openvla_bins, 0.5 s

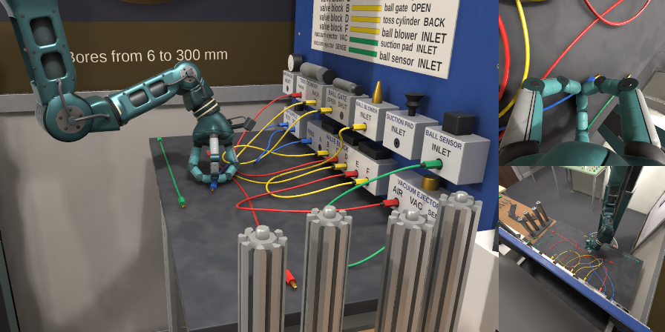R -76 38 981, 5 98 -21, -81 -9 -58, 4, tips 0 -11 136, 8 4 134, -10 6 136. Base. Camera 375, 1 -94 -34

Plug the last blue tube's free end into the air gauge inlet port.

128 103 120 128 128 128 0 128 131 126 126 126 126 131 126 126 128 128 128
